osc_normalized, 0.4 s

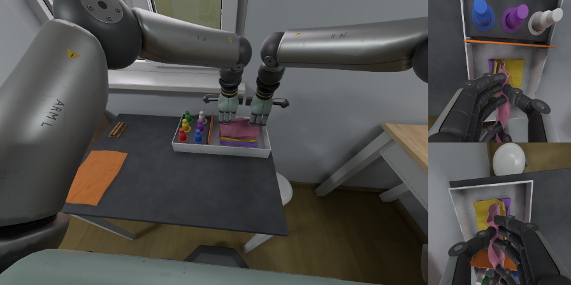R 639 -128 148, 13 0 -99, -99 1 -13, 0, tips 0 -15 143, 23 -1 143, 0 2 147, -23 -8 143. L 642 -6 148, 13 0 -99, 99 -2 13, 0, tips 0 14 143, 23 1 142, 0 -2 147, -23 8 143. Base. Head 5 48. Camera 135 6 570, 66 6 -75, 9 -100 0

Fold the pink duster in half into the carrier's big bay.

[0.050, -0.005, -0.095, 0.000, 0.000, 0.000, 1.00, 0.000, 0.000, 0.000, 0.000, 0.000, 0.000, 0.000, 0.000, 0.000, 0.000, 0.000, 0.000, 0.052, -0.003, -0.101, 0.000, 0.000, 0.000, 1.00, 0.000, 0.000, 0.000, 0.000, 0.000, 0.000, 0.000, 0.000, 0.000, 0.000, 0.000, 0.000, 0.000, 0.000, 0.000, 0.000, 0.000]
